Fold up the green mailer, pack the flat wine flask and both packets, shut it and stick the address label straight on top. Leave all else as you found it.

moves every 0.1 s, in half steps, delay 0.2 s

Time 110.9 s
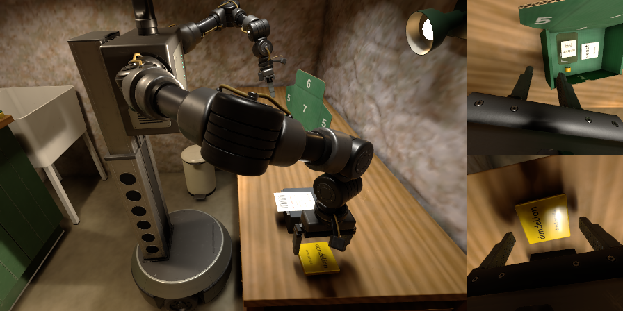C534 R549642342500600500400500492110e499544321 L541608529526595482496483402040e491524590

R500516500500500500497
hold
R501500502500500500497
hold
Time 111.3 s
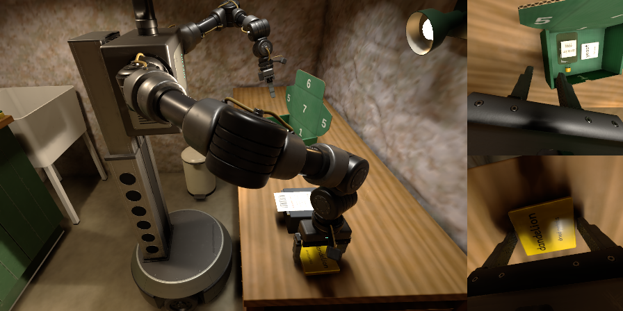C534 R549650342500600500400500492102e500548322 L541608529526595483496483402040e491524590

R498500501500500500497
hold
R500500500500500500497
hold
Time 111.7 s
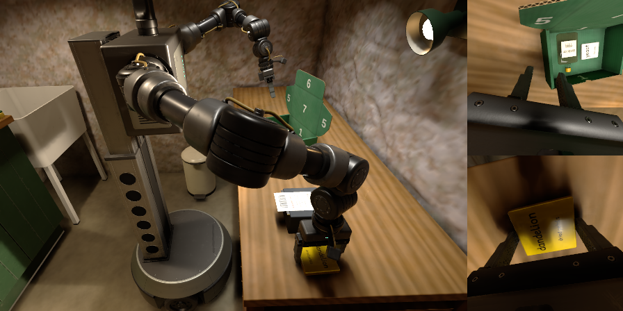C534 R549650342500600500400500492096e500548322 L541608529526595482496483402040e491524590

R500500500500500500497
hold
R500500500500500500497
hold
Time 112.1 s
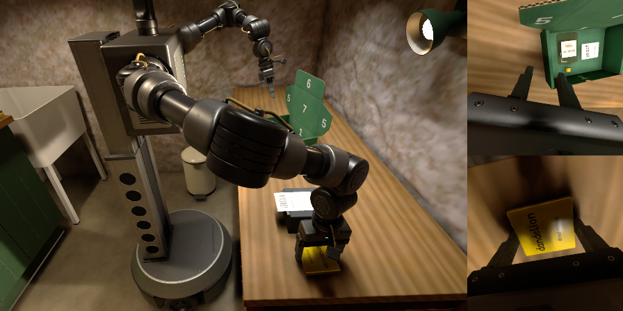C534 R549650342500600500400500492090e500548322 L541608529526595482496483402040e491524590

hold
hold
hold
R500462500
R500424500
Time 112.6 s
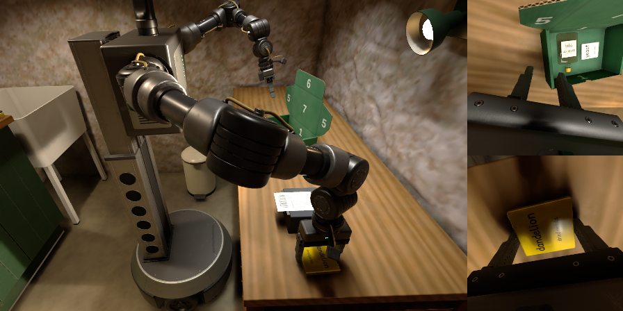C534 R549650342500600500400500492089e500549322 L541608529526595482496483402040e491524590

R501390504500498500500
R498388515500496500500
R503410551500494500500
R504446587500494500500e530464530
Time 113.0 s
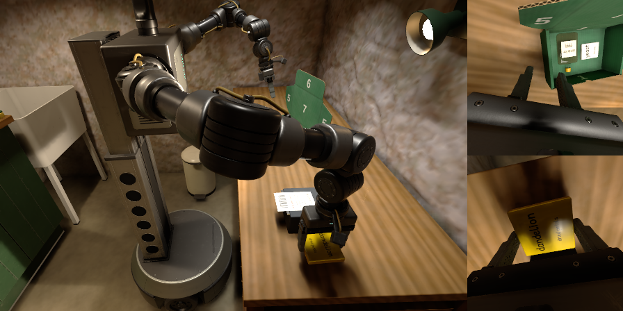C534 R549635342500600500400500491089e498543321 L541608529526595483496483402040e491524590

R507476619498494501500
R508492634499494502500
R511498643501492502500
R508500642502492499500e570484585
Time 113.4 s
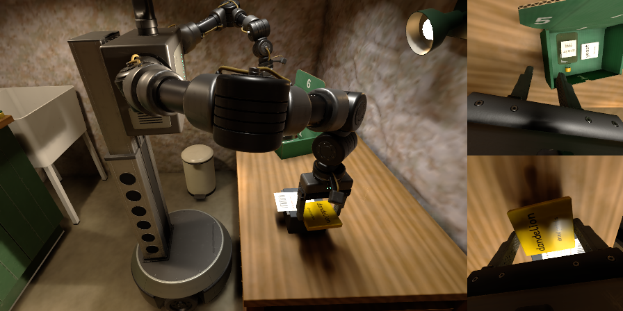C534 R550625360501600499401500487089e502536325 L541608529526595483496483402040e491524590

R507500638502494499500e567476595
R507498640502494499500e565480603
R507498640500494500500e559490605
R508498642500494500500e555496611
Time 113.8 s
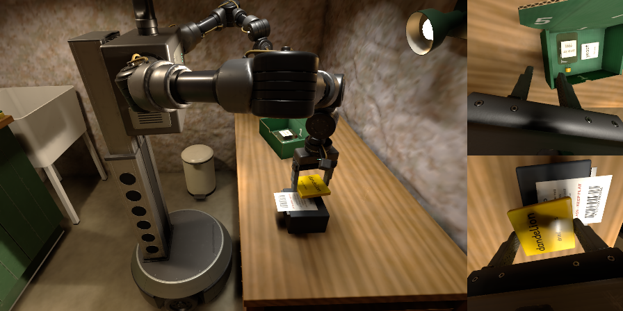C534 R551625388500600499401500483089e516533341 L541608529526595483496483402040e491524590

R507500640500494500500e548500617
R509498639502494499500e540502617
R509498639502494499500
R507498640502494499500
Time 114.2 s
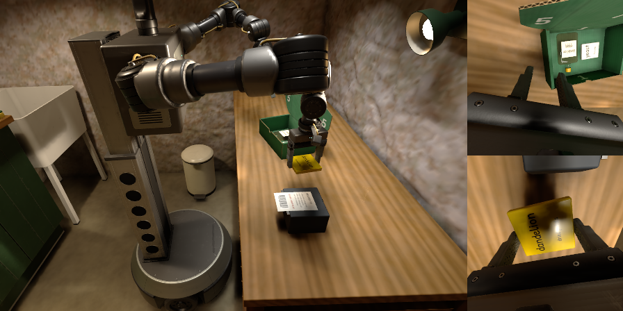C534 R553625416500600499402500479089e527531364 L541608529526595483496483402040e491524590

R508500642500494500500
R507500640500494500500
R509498639500492500500e498506637
R507498640e487504640
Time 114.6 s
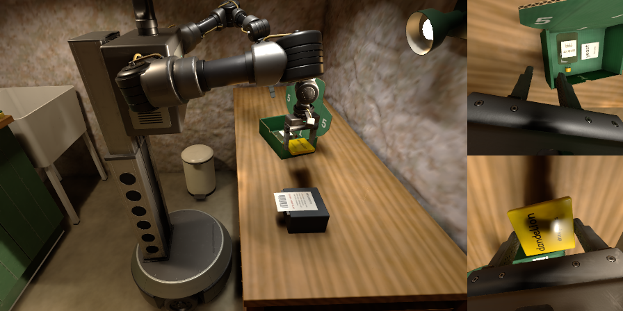C534 R554624444500600499403500475089e532533389 L541608529526595483496483402040e491524590

R507498640501494498500e476506646
R507500632501494498500
R506500588
R502500535
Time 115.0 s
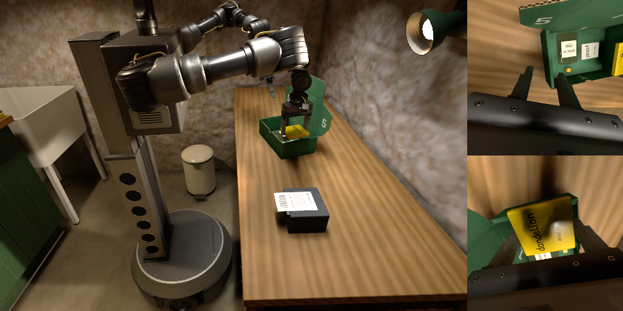C534 R556624472500600500404500470089e530534417 L541608529526595483496483402040e491524590

hold
R502498493
hold
R502516499
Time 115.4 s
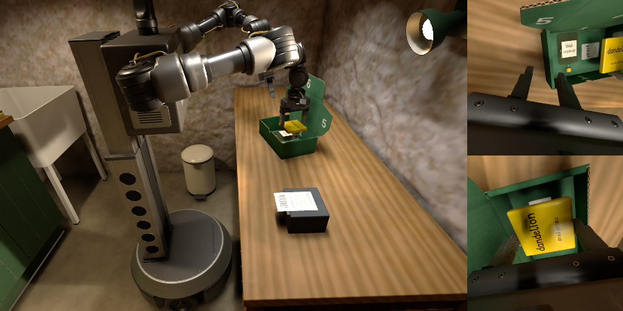C534 R556624480500600500405500469089e527536429 L541608529526595482496483402040e491524590

R501548498500498500500
R503578495
R503590495
R501582498
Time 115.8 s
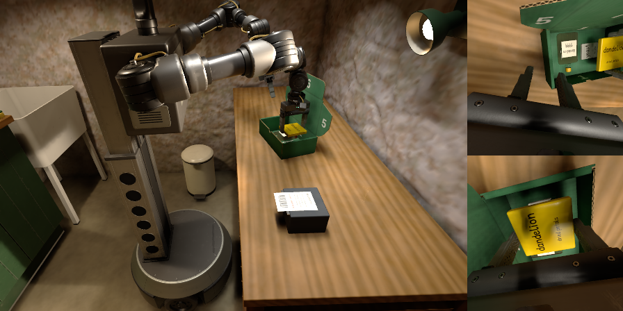C534 R556630480500600500405500469089e527538429 L541608529526595482496483402040e491524590

R498564501
R498540501500500500508
hold
hold
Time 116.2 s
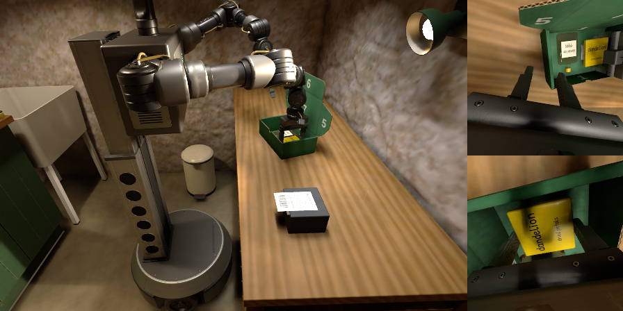C534 R557645479500600500405500469089e527550431 L541608529526595482496483402040e491524590

hold
R500498500
hold
hold
hold
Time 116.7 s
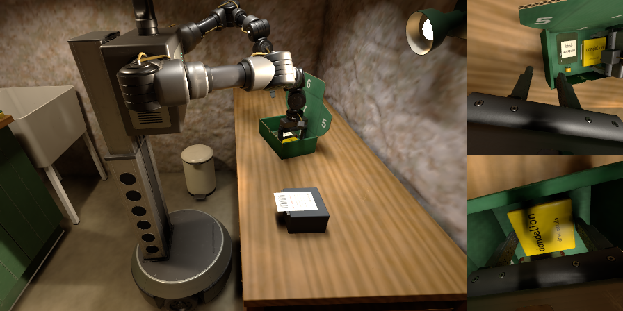C534 R557646479500600500405500469097e527552431 L541608529526595482496483402040e491524590

hold
R500454500 L514474504508534500500
R500412500 L528450510517568501497
R501386496502492499500 L538434514521586500500
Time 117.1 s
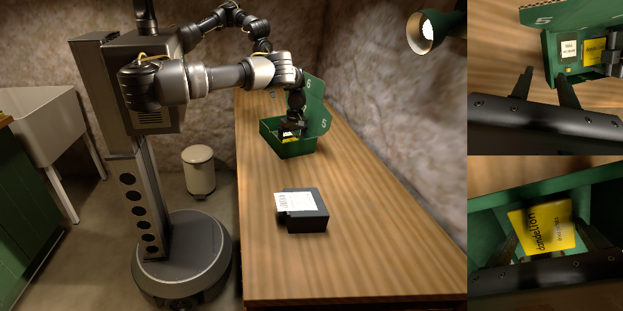C534 R557646479500600500405500469097e527551431 L541608529525595482495483402040e491524590

R496396487502480501491e501416475 L538440514520588502500e514448458
R498410471502448501500 L544448514515588502500e518452450
R495426458502414501483 L553458515513590502497e528460441
R494440445504394501500 L558474520513590502500e536470433
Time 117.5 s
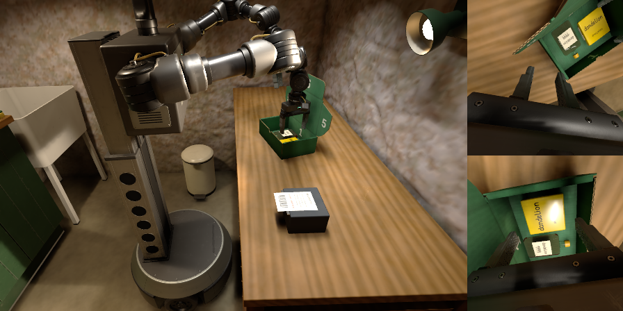C534 R556625478500600501408500460097e528538427 L548596532514598483442495419037e493516585

R493442444504390501493 L560484519511584501500e540476425
R498444444506388498500 L540494513506556500500
R502444451506388498492 L516498505
R509446460508388498500
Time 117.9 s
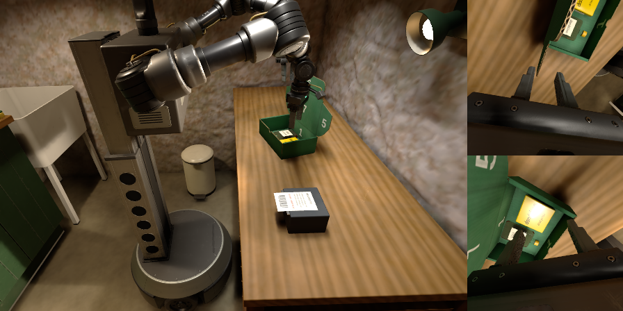C534 R556612468499600503457502410073e528522415 L560591536503599485407498464034e499509572

R517450468507388496492
R532456475507388496500
R545462482506388494493
R556468491508388493500e496496516
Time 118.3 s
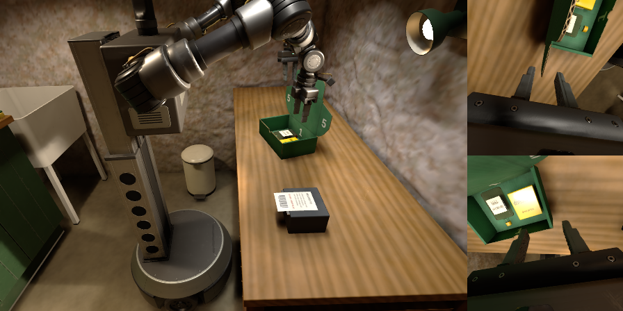C534 R558602460498600507532507406057e525510407 L560591536503599486405498469034e500509569

R565472499508388493492e506518525
R573474505508388493500e508532546
R574478509508390491492e502534560
R572480509509394489500
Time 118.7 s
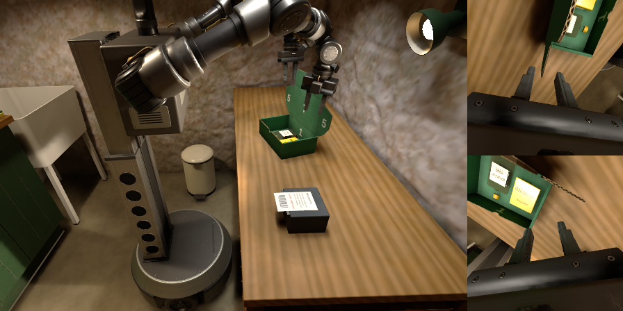C534 R569595458495599510589509455042e524508409 L560591536503599486405499469034e500509569

R570480510509398489500
R550482506508426491500e500532546
hold
R504500499501492498500
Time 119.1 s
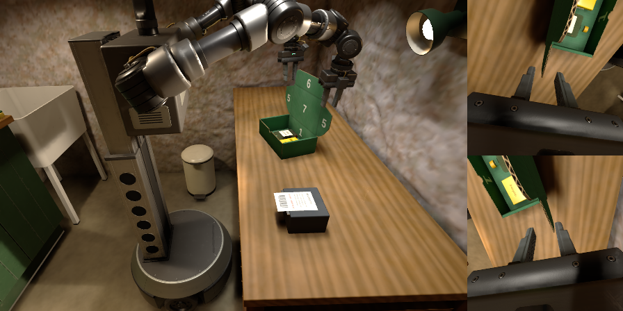C534 R584591460494599512597503523034e523515421 L560591536503599486405499469034e500509569

R499500498
hold
hold
R499524504 L501522498502502501500
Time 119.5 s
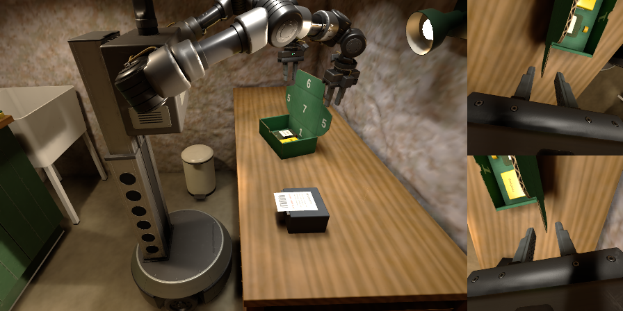C534 R585591460494599513595501532034e524517424 L560591536503599486405499469034e500509569

R499548509501500502490 L502544493502504501490
R499560509 L503558491
R500552506500500500467 L504550493500502500470
R497534505 L501534496
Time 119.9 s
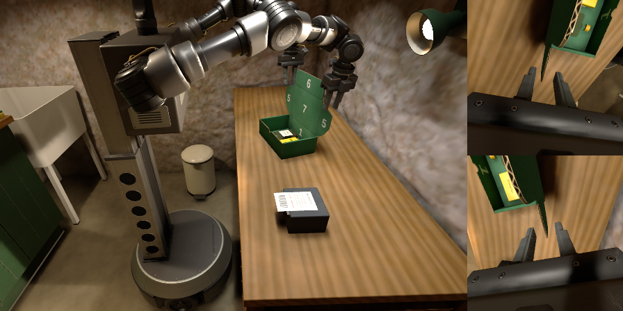C534 R584597461494599513595502532026e524520424 L560596535502599487405498470024e502511568

R495516504 L498518499
R497510503 L498510499
R499510502501504502500 L499510498500494500500
R492510502501528502500 L494510495500472500500
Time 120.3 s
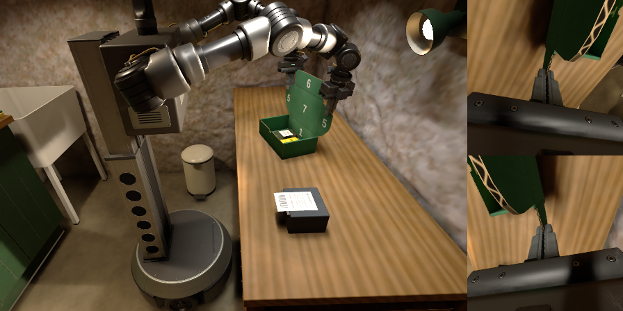C534 R584602462495599513595501531002e526523424 L561602534503599487404499471002e504514568

R482510501500558500500 L485510492500446500500
R470510503500584500500 L476510484500418500500
R464510507500598500500 L474510477500402500500
R465510515501608502500 L478510469500392500500
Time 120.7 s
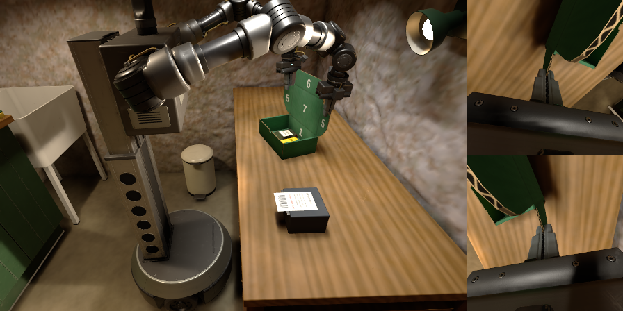C534 R582602461499599513600500507002e526521420 L558602533506599489414500448002e503515571

R467510521502610501500 L483510465501390502500e512506484
R468510526502610499500 L489510464500390500500e520502469
R471510528503606497500 L492510461499394498500e523494458
R473512527506598494500 L493512463500402494500e521486454
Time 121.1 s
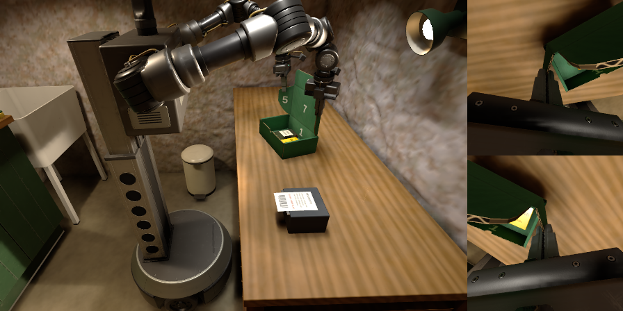C534 R575602463509599511579500439002e528520410 L554602528514599496471501404002e502517572

R476514524509584489500e501506502 L492514467500416487500e519490459
R472520513513556479500e502500480 L484520474501444477500e513498473
R469526501514528471500e506500458 L476526482505470469500e509500481
R466530492514510464500 L469530487510490464500e509488468
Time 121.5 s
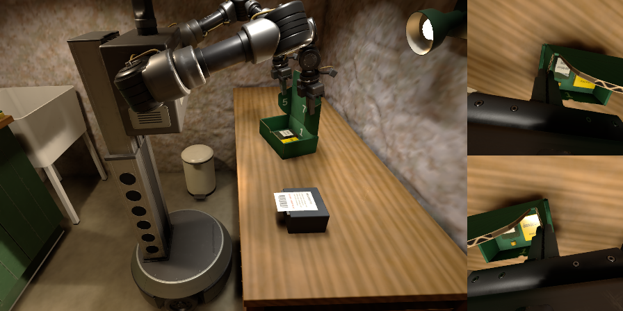C534 R569603468522597507528500404002e529521410 L552603521521597507533500405002e506515564

R465532488514504462500 L465534490511496461500e517488447
R467536487513500460500 L465536490513500460500e527496418
R469536487511498461500 L468538491515502462500e535496383
R471536488509494462500 L471538494516504464500e535498341
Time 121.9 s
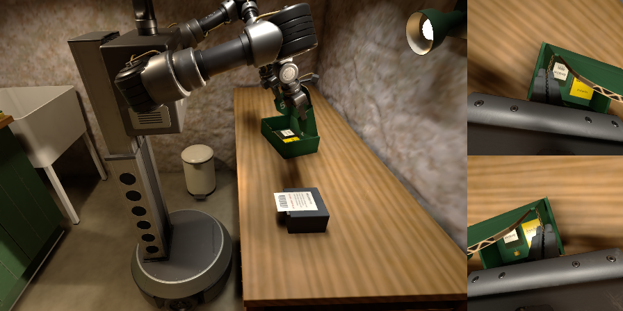C534 R562608467548587514521504402002e530522402 L546608518546587516539496408002e508513558

R476532489506494465500 L474534497515506468510e525508317
R485520492504494478500 L483522499511504480509e513512366
R493508498 L492510500504502493500e502508439
hold
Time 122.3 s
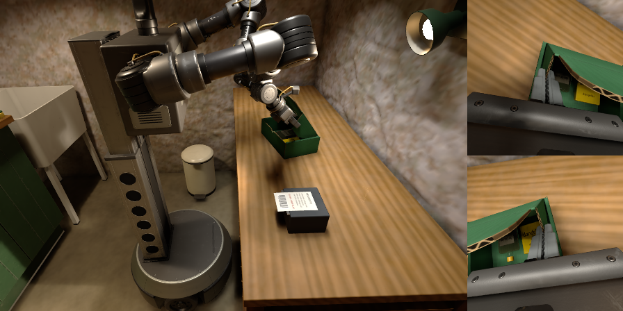C534 R557615464569570521526504403002e531528404 L540614517567571522534497406010e515513529

L499502502501500502511
hold
L499500498500500500500
hold
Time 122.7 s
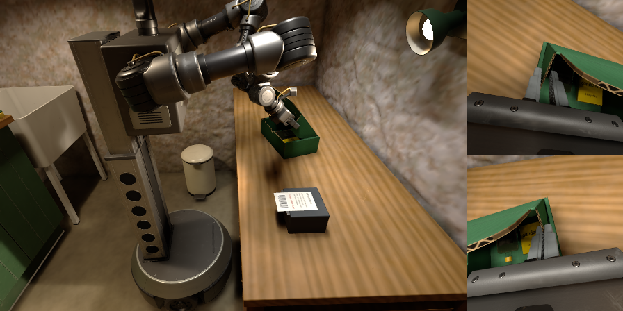C534 R557615464569569522527504404002e531529405 L540615517568570523534498406021e515514521

L496496499498500501500
L475474495494502502500
L455452491489504505504e465428490
L459458496480508510500e461422558
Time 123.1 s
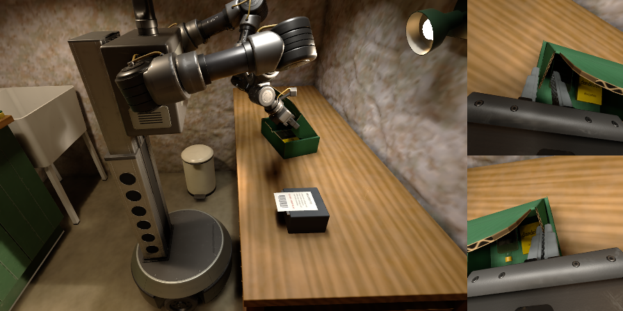C534 R557615464569569522527503404002e531529406 L539614516568570522534497406022e515514521

L479476506471512513500e465456666
L496492516463514516503e459504753
L501494523460514519500e432534776
L500492521456516522500e401562763
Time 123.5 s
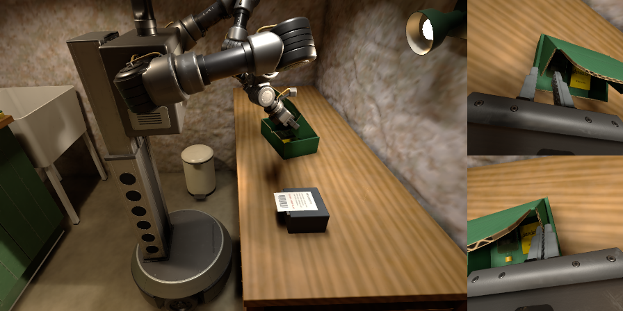C534 R557615464569569522527504404002e531529406 L533607516564576507529485406029e509502533

L496486516455518522503e382582735
L496482514449518524500e370608703
L495482516442518528500e372614661
L497482518435516533500e385602617
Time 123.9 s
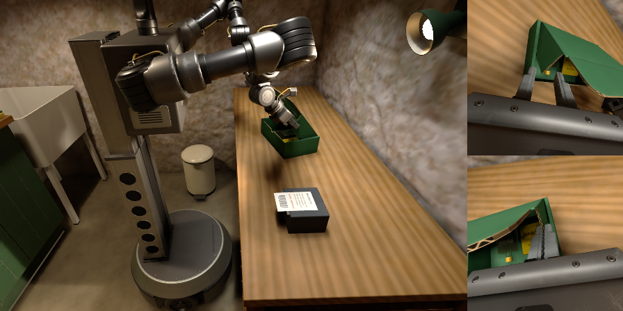C534 R557615464569569522527504404002e531529405 L532606519552583478523462411032e493511582

L498478513430514532504e407582579
L501478504427508529500e432574552
L502480499427502527500
L505482496425498527500
